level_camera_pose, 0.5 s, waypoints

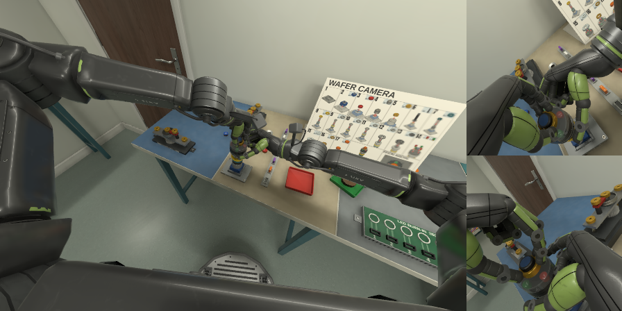R 24 395 365, -92 39 -8, -8 1 100, 52, tips 15 1 125, 15 92 126, 6 43 74, -10 40 66, -21 39 60. L 22 357 359, 0 100 2, -53 2 -85, 24, tips 15 -27 124, 24 -64 125, 5 -67 125, -10 -43 56, -22 -41 51. Base. Head 6 50. Camera 544, 0 77 64, 100 0 0
R506599341408539492492501600052t500500500i500500500m500500500r500500500l500500500 L506589340500600502447502415024t500500500i500500500m500500500r500500500l500500500 B500500500 E500500

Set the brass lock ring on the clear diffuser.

R506599341409540492492501600052i500499500m500500502 L505589340502600501426502433009t499480494i499508498m500512496r500501501l501501501
